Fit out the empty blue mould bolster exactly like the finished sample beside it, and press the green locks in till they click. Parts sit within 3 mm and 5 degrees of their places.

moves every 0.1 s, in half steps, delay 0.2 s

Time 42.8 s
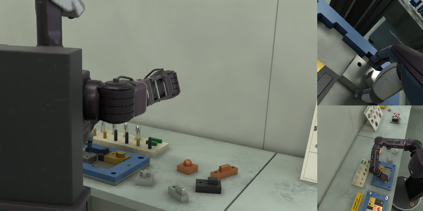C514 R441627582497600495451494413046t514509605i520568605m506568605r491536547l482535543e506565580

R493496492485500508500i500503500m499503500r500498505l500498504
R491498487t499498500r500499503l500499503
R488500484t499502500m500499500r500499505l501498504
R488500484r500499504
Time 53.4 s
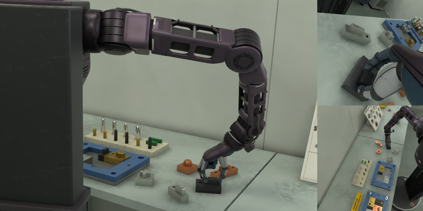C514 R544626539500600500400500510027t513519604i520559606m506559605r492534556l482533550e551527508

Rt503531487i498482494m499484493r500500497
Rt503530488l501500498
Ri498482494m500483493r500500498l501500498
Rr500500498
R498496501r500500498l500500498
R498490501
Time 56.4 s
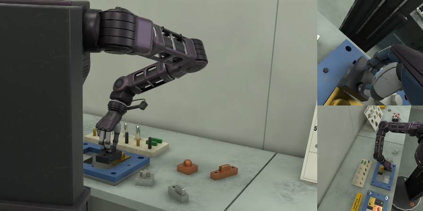C514 R465615569500600500450500413023t513521604i521557605m505557605r491535547l482535543e525538564

hold
R497496497
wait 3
R497496497500502503500
R499500496498504507500
R499502496498504507500
R497504497498502504500
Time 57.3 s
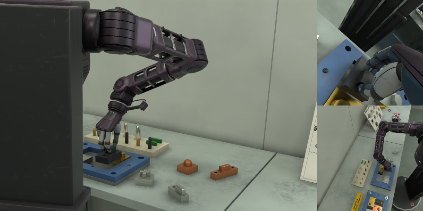C514 R465615569499600500449499414023t513521604i521557605m505557605r491535547l482535543e525539564

R497504500
R496504498
R496504498
R499506498
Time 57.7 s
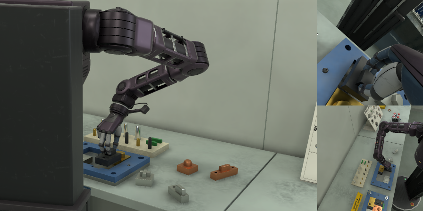C514 R465617569496600499448497415023t513521604i521557605m505557605r491535547l482535543e526540563

R499506498
R499506498
R500506497
R502506496
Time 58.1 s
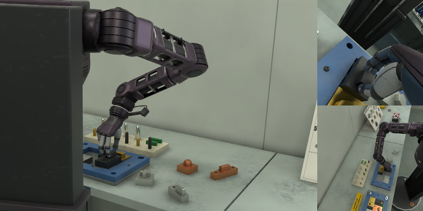C514 R465619569496600499448497415023t513521604i521557605m505557605r491535547l482535543e525542563

R503506495
R503504495
R502504496
R500506497
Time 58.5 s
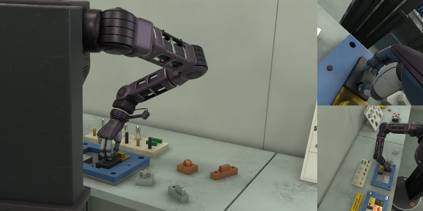C514 R466622568496600499448497414023t513521604i521557605m505557605r491535547l482535543e525543562

R499506498
hold
hold
R500502497t504524491i497487496m500488495r500501500
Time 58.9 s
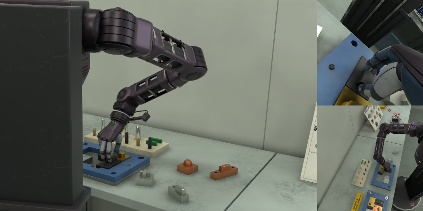C514 R466623568496600499448497415023t513521604i521557605m505557605r491535547l482535543e525544562

Rt501509498i499495499m500496499
R500500497t500499500i500501500m500501500r500499500
R500498497t500497500i501503500m500503500r500499500
R502490499t500496500i501505500m500505500
R504480499500504500500t501494500i500507500m500507500r500500503l500498502
R517468501500516497500i499504500m500504500r500499503l500499502
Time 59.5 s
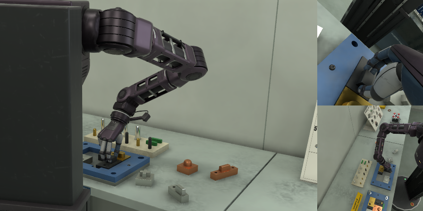C514 R466623568496600499448497415028t512519604i521559605m505559605r491535547l482535543e525544562

R537464502502528496500t500498500r500499506l500499503e543466467
R559470504500542494500e556464448
R573482505500552494500l501498503e560470432
R582492505500558497500r500500502l501498503e558478420
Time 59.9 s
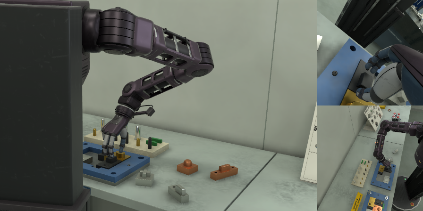C514 R471617568498600500439498421038t513514604i520564605m505565605r491534551l481534545e530539558

R585498506500560500500l501499503e552482414
R587502506500562500500r500500501e544484416
R587502506499562498500e535484422
R587502506499562498500e527482428
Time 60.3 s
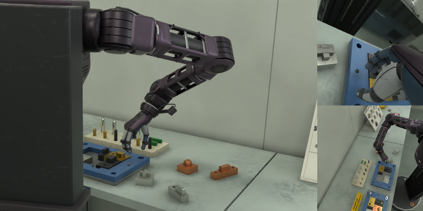C514 R488615570500600500412500452038t512514604i520564605m505565605r491533555l482532549e542534542

R589502507502562499500
R587504506502562499500
R585506506500560500500
R575510506500552500500
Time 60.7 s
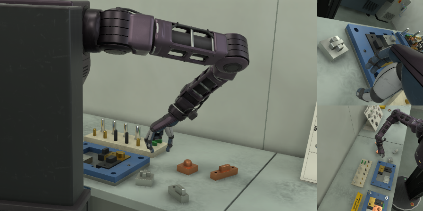C514 R507615571500600500400500496038t512514604i520564605m505565605r491534555l482532550e549531527

R563512506502544499500
R544514504502532499500
R528516502500522500500
R514514501500512500500
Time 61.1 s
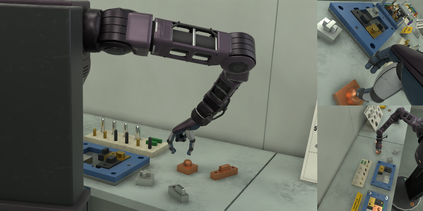C514 R524617572500600500406500534038t512514604i520564605m505565605r491534555l482532550e550530518

R504510502
R500506500
hold
hold
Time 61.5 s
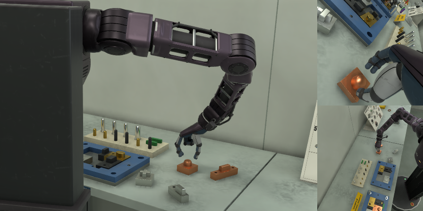C514 R528621573499600500410500544038t512514604i520564605m505565605r491534555l482532550e550531518

R497498500
hold
hold
hold
R497498503
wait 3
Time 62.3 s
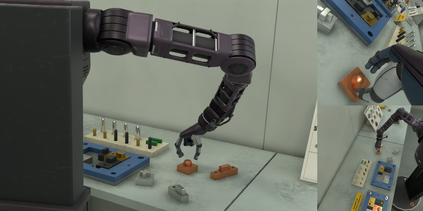C514 R528621573500600500410500544038t512514604i520564605m505565605r491534555l482532550e550531518

R499512498
R499524498
R497526500499502498500
R497520500
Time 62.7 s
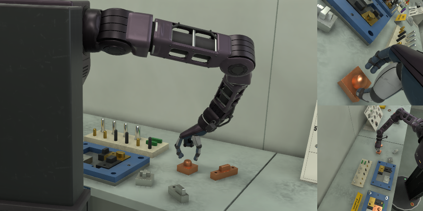C514 R528622573500600500410500544038t512514604i520564605m505565605r491534555l482532550e550531519

hold
hold
hold
R497500500t500505500i500495500m500495500
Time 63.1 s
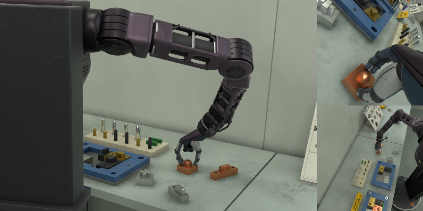C514 R528626573500600500411500545038t512514604i520564605m505565605r491534555l482532550e549534520

hold
R496500501i500495500m500495500
Rt500504500i500495500m500495500
R497500500i500495500m500495500
Rt500503500i500495500m500495500
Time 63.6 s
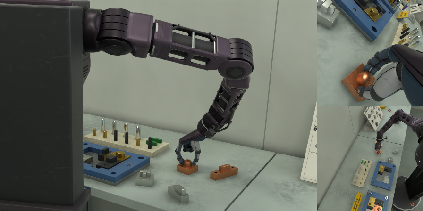C514 R528626573500600500411500545029t512518604i520559605m505560605r491534555l482532550e549534520

Rt500501500i500497500m500495500
Rt500504499m500498499
Rt501516496i499493498m500493497r500501498l500501499
Rt503526491i498488496m500489494r500500497l500500498
Rt503528489i498486495m499487494
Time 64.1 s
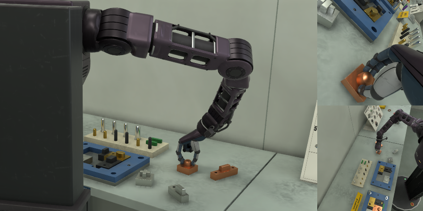C514 R528626573500600500411500545022t512520604i520555606m505555606r491534555l482532550e549534521

Rt503528489i498484495m499485494r500500498l501500498
Rr500500498l501501498
R497498500r500500498
Rm500486493r500500498l500500498
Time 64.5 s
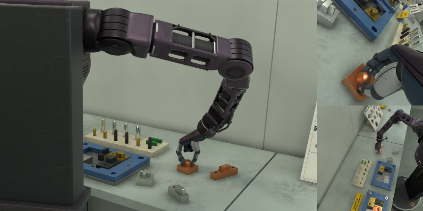C514 R528626573500600500411500545019t512523604i521554605m504554605r492534552l482533547e549534520

hold
Rr500500498l500500498
hold
R497494500
R496486498i496485494r500501499l500501499
R486470499500498500500
R472456498
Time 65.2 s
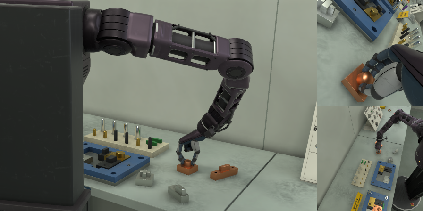C514 R528626573500600499411500545018t512523604i521553606m504553605r492534549l482533544e549534520

R445448498503496500500
R417450496503494500500m501487494r500501499l500501500e505476493
R394458497500492500500
R380468496500492500500
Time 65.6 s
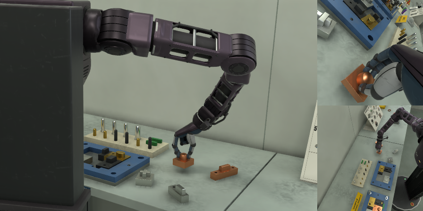C514 R522619572500600500410500543019t512522604i520554606m504553605r492535548l482534543e550530517

R374474496498490501500
R371474496498490501500
R374474496500492500500
R373474494501492502500
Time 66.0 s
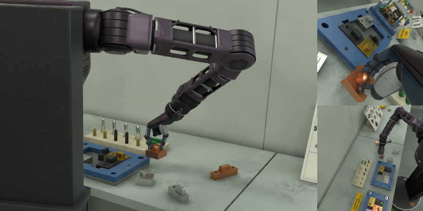C514 R499612572500600500407500537019t512522604i520554606m505554606r492535547l482535543e550528522

R373478494501492502500
R377484493500492500500
R393498496500492500500
R409514497498494501500e454548559
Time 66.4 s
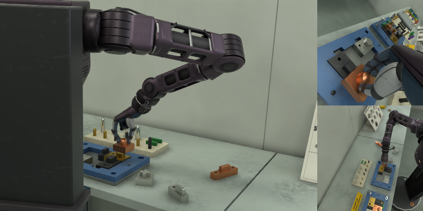C514 R472608571500600500405500531019t512522604i520554606m506554606r492535547l482535543e545533537

R442526498e466536537
R472528498501498502500e479526516
R492522497e491516502
R497514497
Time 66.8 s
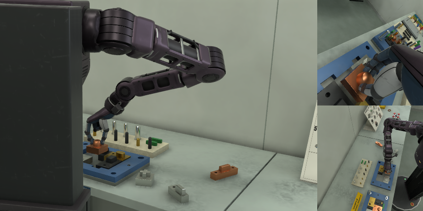C514 R453611570500600500404501526019t512522604i520554605m506554606r492535547l482535543e536543549

hold
hold
hold
R497498500500502500500
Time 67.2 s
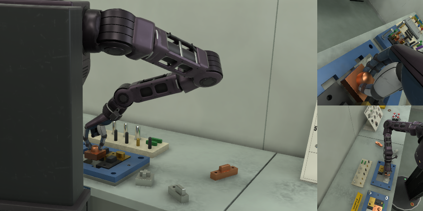C514 R453615570500600500403500526019t512522604i520554605m506554606r492535547l482535543e534546550

R497500500503504500500
R497504500504504499500
R497506497
R497506497
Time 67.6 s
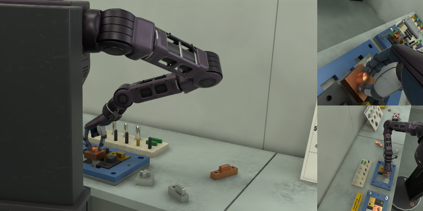C514 R452615570500600501404499527019t512522604i520554605m506554606r492535547l482535543e534546549

R497506500
R497506500
R499506498
R499508498
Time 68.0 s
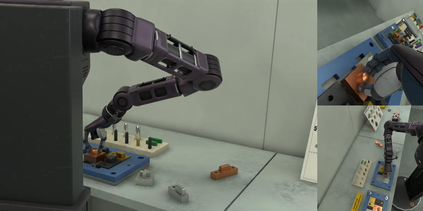C514 R452617570500600502404500528019t512522604i520554605m506554606r492535547l482535543e534548548

R499508498t504528488m499486493r500501499
R497508497
R496506495
R495506494
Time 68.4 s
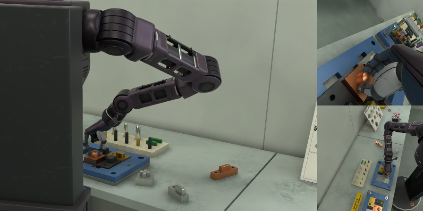C514 R452620570500600502404500528019t512522604i520554605m505554606r492536547l482535543e534549548

R495506494
R496506495
R496506498
R497504497
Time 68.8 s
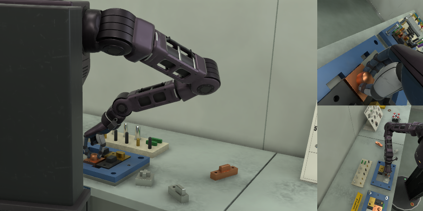C514 R452622569500600502404500528019t513523604i520554606m505554606r492536547l482535543e533551548

R497502497
hold
hold
R497502497t502517495i499492497m500492497
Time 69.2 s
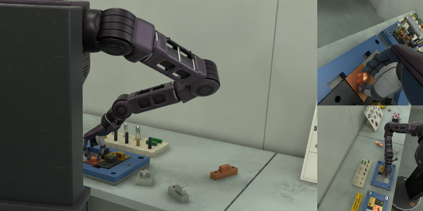C514 R452623569500600502404499528019t512522604i520554605m505553605r492536547l482535543e533552547

Rt500502500i500499500m500499500
R499500498t500498500i500502500m500502500
R499498498t500496500i500504500m500504500
R499490498t501494500i500508500m500508500r500499501l500500501
R502478496m500508500r500499503l500498502
R512462489499496498500t500498500i500504500m500505500r500498506l501497503
R530452479497490497500t500501500m500501500l501499504
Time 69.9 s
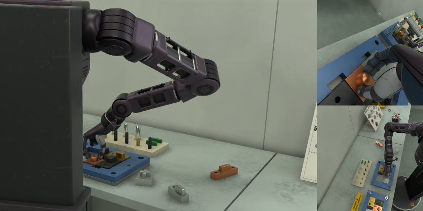C514 R452622569500600502404499528031t512516604i520560605m505560606r492536547l482535544e533551547

R555458463495482491500l500500503
R577470446494474487500r500500502l500500502
R589486435495468486500
R595496430497466484500r500500502l500500501
